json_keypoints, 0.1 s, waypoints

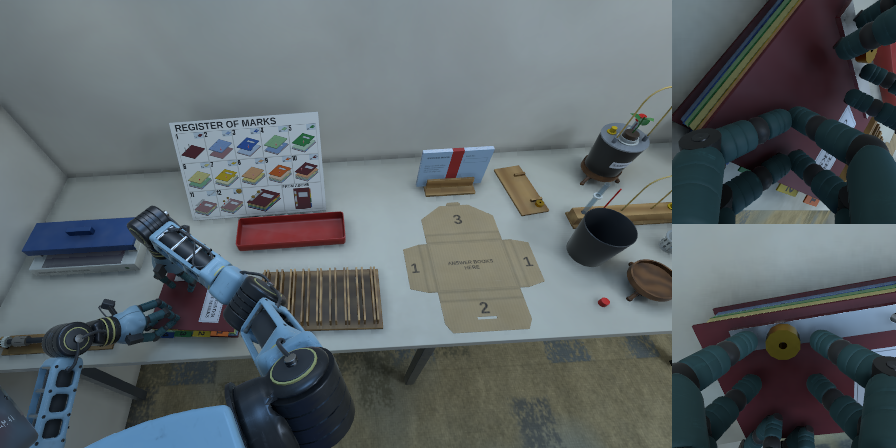R 557 -76 69, -6 6 -100, -66 -75 0, 35, tips 18 -26 131, 19 26 131, -19 25 131, -19 -25 131. L 485 -12 55, 20 -66 -73, 20 -70 69, 0, tips 19 10 131, 19 -3 126, -19 -2 126, -19 10 131. Base. Camera -30 -237 909, 52 -26 -81, -48 -87 -3
{"right": {"points": [563.8, -82.9, 188.4, 574.9, -55.2, 68.9, 538.2, -96.7, 68.8], "thumb": [18.2, -25.8, 131.1], "index": [18.6, 25.8, 131.0], "middle": [-18.6, 25.3, 131.0], "ring": [-18.6, -25.3, 131.0]}, "left": {"points": [460.6, 66.4, 142.3, 486.7, -19.4, 61.9, 482.6, -5.4, 48.1], "thumb": [18.6, 9.5, 130.7], "index": [18.6, -2.6, 125.6], "middle": [-18.6, -2.0, 126.1], "ring": [-18.6, 10.2, 131.0]}, "base": [0.0, 0.0, 0.000]}

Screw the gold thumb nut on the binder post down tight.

{"right": {"points": [563.2, -86.0, 187.8, 561.7, -56.2, 68.3, 545.2, -108.9, 68.2], "thumb": [18.2, -25.6, 131.0], "index": [18.6, 25.4, 130.9], "middle": [-18.6, 25.6, 131.1], "ring": [-18.6, -24.4, 130.5]}, "left": {"points": [460.9, 66.3, 135.9, 486.5, -20.0, 55.9, 482.3, -5.9, 41.9], "thumb": [18.5, 8.2, 130.8], "index": [18.6, -9.3, 128.8], "middle": [-18.6, -8.0, 128.2], "ring": [-18.6, 5.6, 129.1]}, "base": [-0.5, 0.0, 0.000]}
